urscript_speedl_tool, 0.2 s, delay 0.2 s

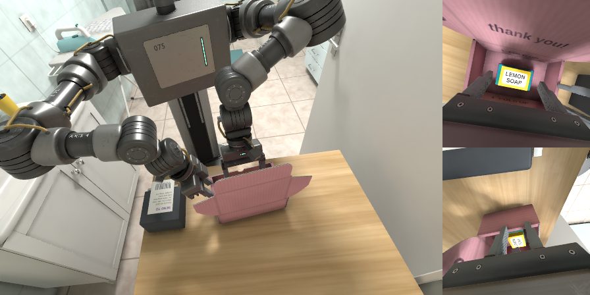R -104 564 316, 38 92 8, -21 0 98, 36. L 10 546 326, 7 93 -37, -98 0 -20, 95. Base. Camera 645, -9 76 64, 99 12 0

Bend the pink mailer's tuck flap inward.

speedl(in_tool([-0.001, 0.000, -0.003, 0.00, 0.00, 0.00]), a=5) # right
rq_move(172) # right
speedl(in_tool([0.032, 0.001, -0.087, 0.00, 0.00, 0.00]), a=5) # left
rq_move(36) # left
set_base([0.000, 0.000, 0.00])
